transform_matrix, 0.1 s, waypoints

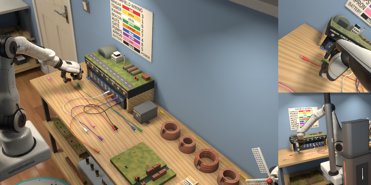R 544 359 40, 8 10 -99, 99 -13 6, 11, tips 24 44 154, 25 90 157, 9 62 105, -14 57 94, -30 56 85. Base. Camera -134 -1266 1181, 48 65 -59, 80 -60 0
matrix: 0.118 0.990 0.076 0.544 0.987 -0.125 0.097 0.359 0.106 0.064 -0.992 0.040; gripper: 0.011; thumb: 0.024 0.044 0.154; index: 0.025 0.090 0.157; middle: 0.009 0.062 0.105; ring: -0.014 0.057 0.094; little: -0.030 0.056 0.085
base: 0.000 0.000 0.000

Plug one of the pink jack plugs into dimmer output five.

matrix: 0.073 0.996 0.045 0.533 0.997 -0.073 -0.003 0.368 0.001 0.045 -0.999 0.046; gripper: 0.010; middle: 0.009 0.062 0.104; ring: -0.014 0.057 0.093
